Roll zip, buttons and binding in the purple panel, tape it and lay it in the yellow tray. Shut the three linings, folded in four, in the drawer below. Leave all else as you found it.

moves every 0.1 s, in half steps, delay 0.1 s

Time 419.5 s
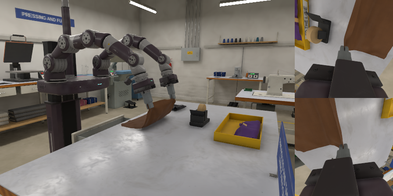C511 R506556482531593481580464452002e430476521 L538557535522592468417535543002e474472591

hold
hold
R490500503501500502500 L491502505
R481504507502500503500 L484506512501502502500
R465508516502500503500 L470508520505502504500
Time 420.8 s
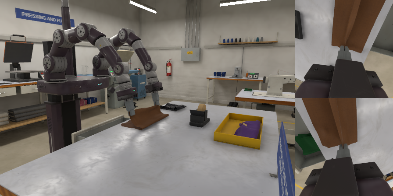C511 R481570496523596486583473451002e422467525 L514571550517596476416527547002e467464593

R455540527505500509500 L457540526510500505500
R467532520 L468532521507500503500
R476524514 L477524516504500500500
R486512508 L485512509
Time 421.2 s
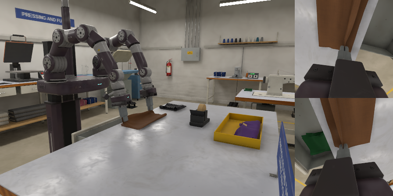C511 R473579501519597489584478450002e422468526 L506579555515597482416522549002e466465592

hold
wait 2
R498498501
hold
R497498502502500503512 L497500502504500502512
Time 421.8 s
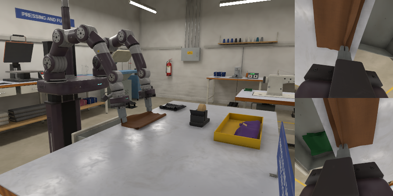C511 R472580502519598489584478450002e422469526 L504580556515597482416522549002e465466591

R493500504507500512500 L492502507512502509500
R491500505508500514508 L492502507513502511508
R491500505 L495500503508500505500
R488502507501500502500 L488504507
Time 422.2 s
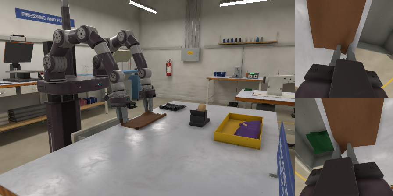C511 R471580503513599492585485449022e423470525 L504581557511599489415515551022e466467590

R478508513 L479508515
R473508516 L472508519
R469504519 L469504519
R471492518 L471492518
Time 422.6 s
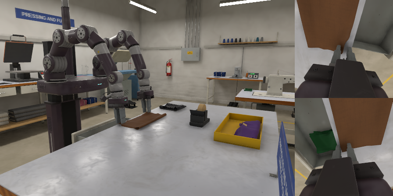C511 R467582505512599493585486449022e422469526 L500583559510599490415514551022e465466590

R478474513 L476474514
R485464507500500500522 L486466508500500500514
R495466496 L497474502
R503470489500504500500 L504482500500496500500
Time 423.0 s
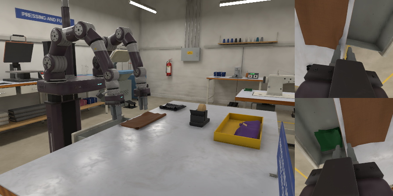C511 R462578508512599493585486449024e418464528 L495579562510599490415514551023e462461592

R505472485502512499500 L506486499499488503500
R504470484503520498500 L506484499499480503500
R501470483503526498500 L504484500499474503500
R501474478502530496500 L504482500499470503500
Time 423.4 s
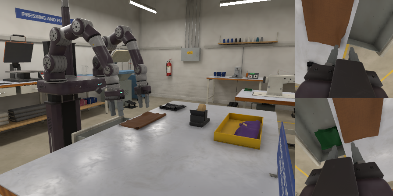C511 R463571504512599493580486442044e416461527 L497575561510599490411513543036e461459593

R501478474504530495500 L506482499499468503500
R498480469505532497500 L508484498499468503500
R497484467505534497500 L509486495499468503500
R497488464502534496500 L511486496499466503500
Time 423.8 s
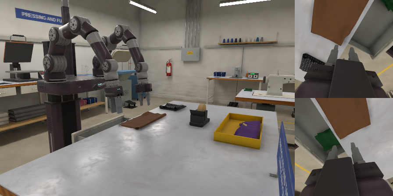C511 R463566499514599493564486424044e414459525 L498572561510599492403511521036e461458593

R496490463502534496500 L513488495500466504500
R493492462504534495500 L515492493500466504500
R492492460504534495500 L516496492499464503500
R492492460504536495500 L516498492499464503500
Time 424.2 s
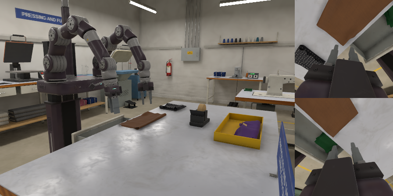C511 R463565490515599493542487410044e413459521 L501570559509599494400508495036e462459592

R492494460504536495500 L514498492499464503500
R495494461505536497500 L515498491499464503500
R495494461505534497500 L514502492499466503500
R493494462502534496500 L515504493498466504500
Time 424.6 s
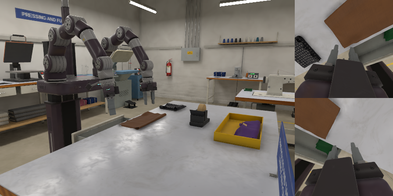C511 R462563481516598493515490402044e411460516 L505570557508600496406506468036e464461591

R494492464502534496500 L516502492498466504500
R493494465502532496500 L515500493499466503500
R493494465502532496500 L512502493499468503500
R494494466504532495500 L512502493499470503500
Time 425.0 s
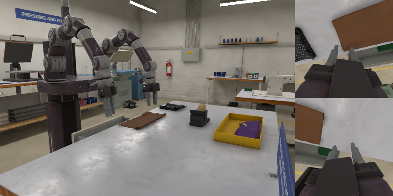C511 R460563472517598491489493401044e410461512 L509570555506600497417503444036e466465590

R495494468504530495500 L514502492499470503500
R495494468502528496500 L514502492498472501500
R496494470502528496500 L511502496498472501500
R496494470503528498500 L511502496499472503500
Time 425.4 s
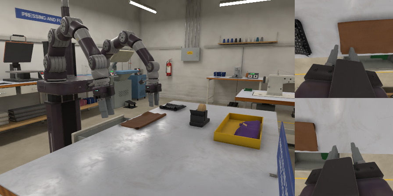C511 R459562465518598491467497406044e410463509 L512571553504600498432501427036e468468589

R494494471503526498500 L511502496499474503500
R496496477501520497500 L509500495499480503500
L503498498500490500500
R498496501500502500500
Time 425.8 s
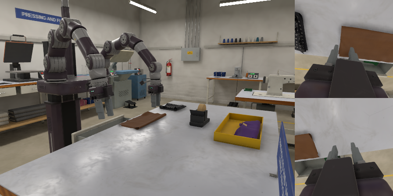C511 R459561458518598490449500414044e409465506 L514572552503600498447500415036e470471588

hold
hold
hold
L499500503
R499500503
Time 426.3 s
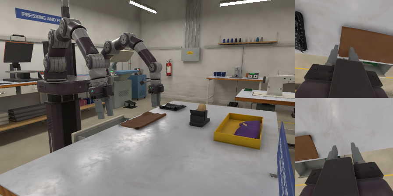C511 R459561458518598489448500414044e409465506 L514572552503600498448500414036e470471588

hold
R499498503 L499498503
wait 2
L499520503497500507500
L500540500495500510500
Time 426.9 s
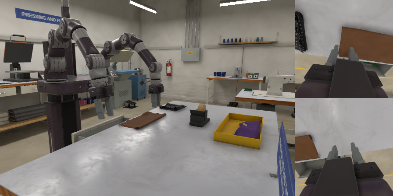C511 R459561458518598489448500414044e409465506 L515572552503600498448500414036e470471588

L501546502495500508500
L501542502
L499536503
L498526501
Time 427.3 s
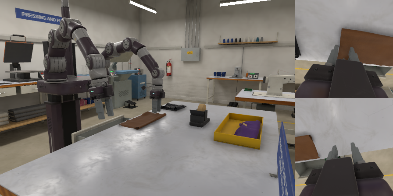C511 R459561458518598489448500414044e409465506 L515582552498600496448495415036e474479587

L495512496
L493504492500500500488
L491504489
L490504487500500500490
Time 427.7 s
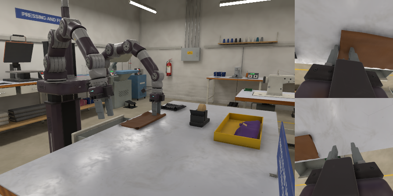C511 R459561458518598489449500414044e409465506 L514585551498600496449496414025e474482586

L490504487500500500490
L490504492500500500493
L492504495500500500493
L496504500500500500495
